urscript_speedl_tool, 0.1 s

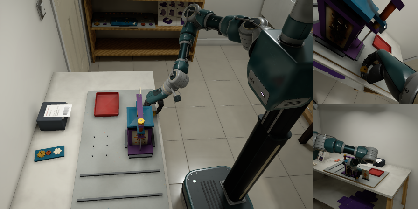R 38 864 797, 0 100 -1, -100 0 -10, 18, tips 14 30 124, 23 63 125, 6 63 125, -10 43 56, -22 42 51. Base. Camera 916, 4 71 70, 100 -6 0

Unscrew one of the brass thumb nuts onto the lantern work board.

speedl(in_tool([-0.002, 0.002, 0.009, 0.00, 0.00, 0.00]), a=5)
rq_move(247)
set_thumb([0.009, -0.041, 0.017])
set_index([0.005, 0.022, 0.001])
set_middle([0.002, 0.019, 0.004])
set_ring([0.000, 0.000, 0.000])
set_little([0.000, 0.000, 0.000])
set_base([0.000, 0.000, 0.00])
